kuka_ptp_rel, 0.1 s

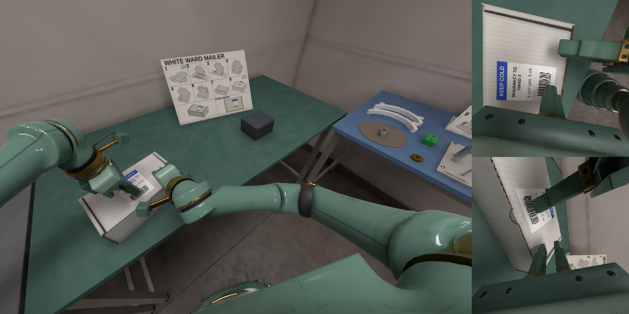R joints 49 9 -74 111 16 -82 -12, 472 119 111, 76 50 -41, 34 23 91, 16. L joints 63 48 -54 115 118 -116 38, 442 192 109, 3 -23 -97, -86 -50 9, 0. Torso joints 329. Base. Head -16 48. Camera 147 -21 503, 64 -18 -74, -27 -96 0

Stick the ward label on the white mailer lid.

R: PTP_REL {A1 0.16, A2 -0.28, A3 0.33, A4 0.08, A5 0.55, A6 -0.50, A7 -0.17}
L: PTP_REL {A1 0.27, A2 0.16, A3 0.04, A4 -0.08, A5 0.46, A6 -0.18, A7 0.00}
L: GRIP(0.3)
